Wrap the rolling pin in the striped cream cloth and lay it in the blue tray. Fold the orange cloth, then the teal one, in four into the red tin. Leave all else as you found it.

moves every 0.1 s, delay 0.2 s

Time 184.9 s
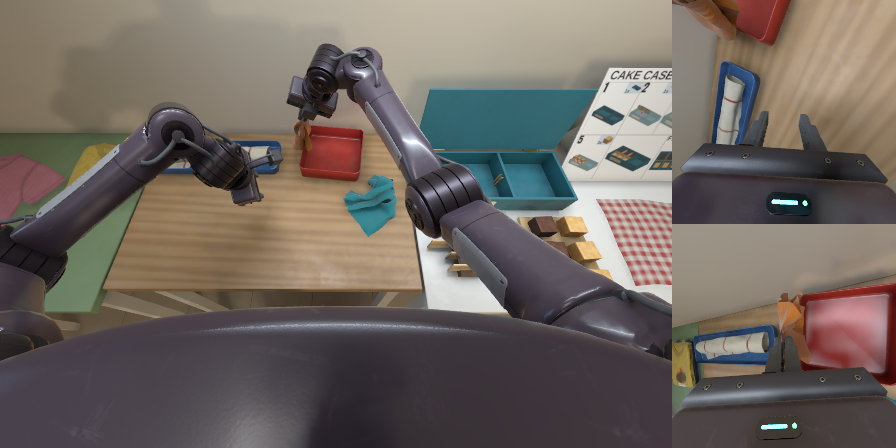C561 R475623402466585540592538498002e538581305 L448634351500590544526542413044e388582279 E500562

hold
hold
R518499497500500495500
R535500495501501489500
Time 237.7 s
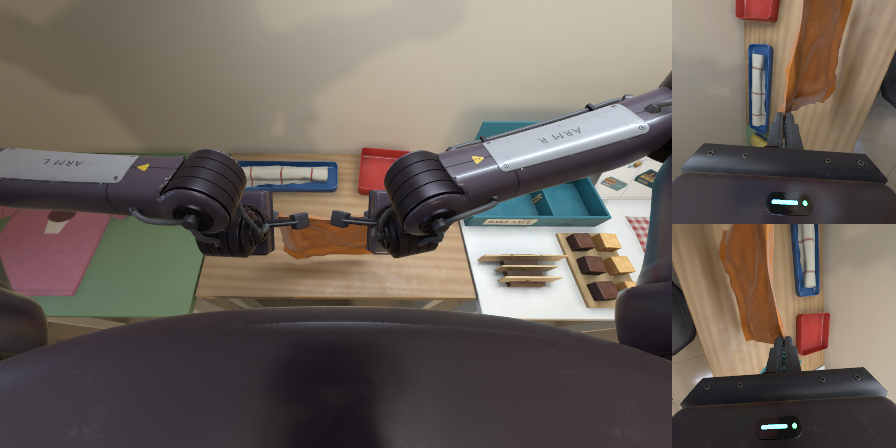C561 R515623324487582556504444583002e590541307 L464623323505582557501557418002e390552295 E500562

hold
hold
hold
hold
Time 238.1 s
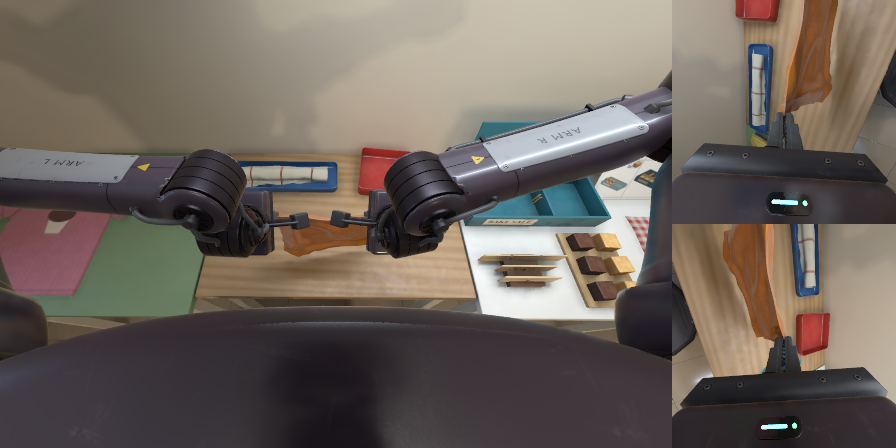C561 R515623324487582556504444583002e590541307 L464623324504582557501557418002e390552295 E500562

hold
hold
hold
hold
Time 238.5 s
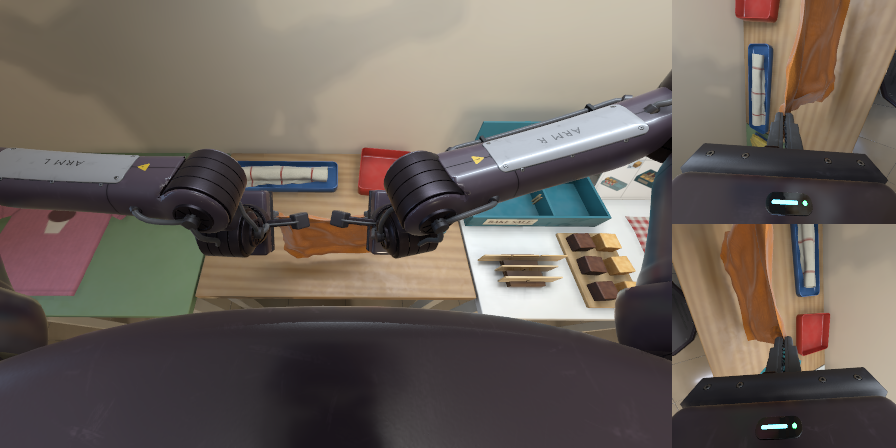C561 R515623324487582556504444583002e590541307 L464623324504582557501557418002e390552295 E500562

hold
hold
hold
hold
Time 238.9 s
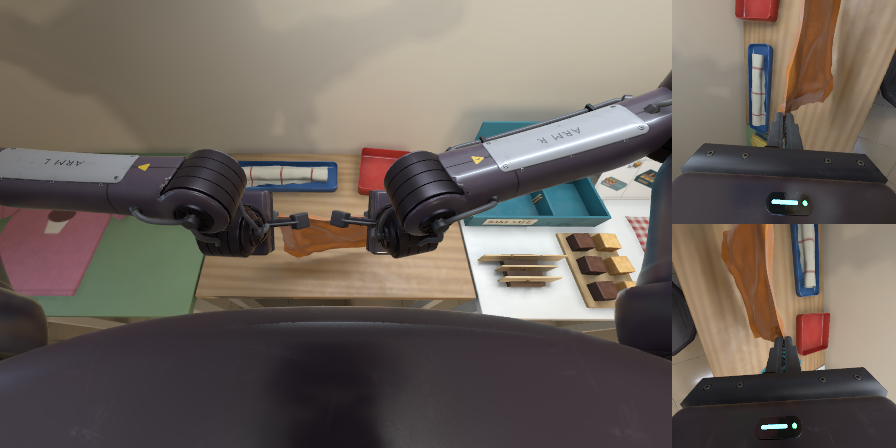C561 R515623324487582556504444583002e590541307 L464623324504582557501557418002e390552295 E500562

hold
hold
hold
hold
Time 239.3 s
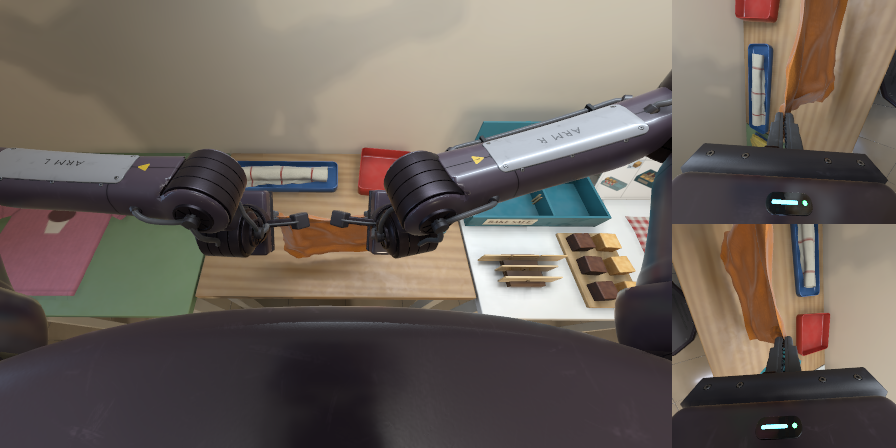C561 R515623324487582556504444583002e590541307 L464623324504582557501557418002e390552295 E500562

hold
hold
hold
hold
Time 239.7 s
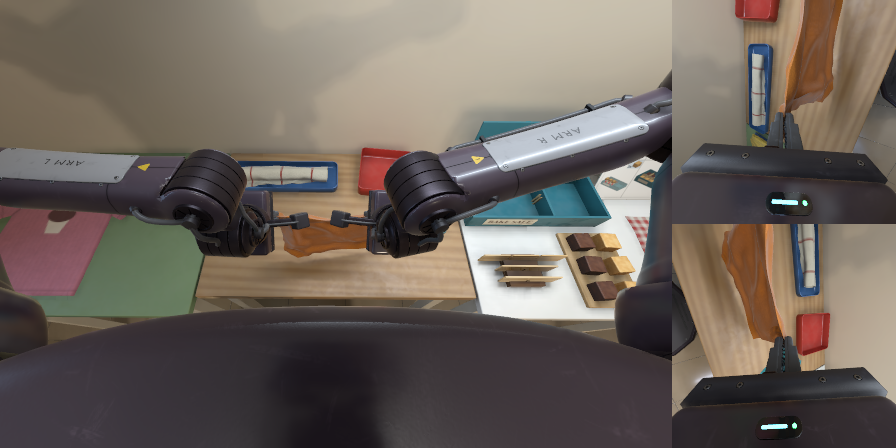C561 R515623324487582556504444583002e590541307 L464623324504582557501557418002e390552295 E500562

hold
hold
hold
hold
